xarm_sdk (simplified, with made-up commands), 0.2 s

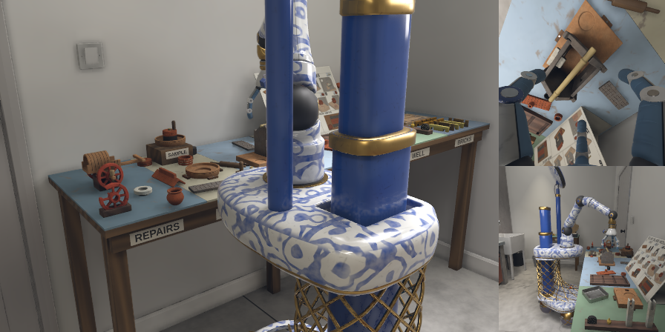R 478 -263 154, 0 -1 -100, 99 17 0, 120, tips 0 -68 147, 59 34 147, -59 34 147. Base. Camera -728 720 442, 77 -57 -29, -60 -80 -3
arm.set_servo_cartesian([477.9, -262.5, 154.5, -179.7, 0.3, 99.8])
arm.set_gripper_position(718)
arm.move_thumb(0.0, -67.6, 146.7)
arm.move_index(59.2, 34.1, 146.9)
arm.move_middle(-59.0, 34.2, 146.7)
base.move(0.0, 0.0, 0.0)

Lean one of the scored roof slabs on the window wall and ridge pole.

arm.set_servo_cartesian([498.0, -262.2, 156.2, -179.7, 0.3, 109.3])
arm.set_gripper_position(616)
arm.move_thumb(0.0, -62.6, 146.7)
arm.move_index(49.2, 28.1, 146.9)
arm.move_middle(-49.0, 28.2, 146.7)
base.move(0.1, 0.1, 0.0)
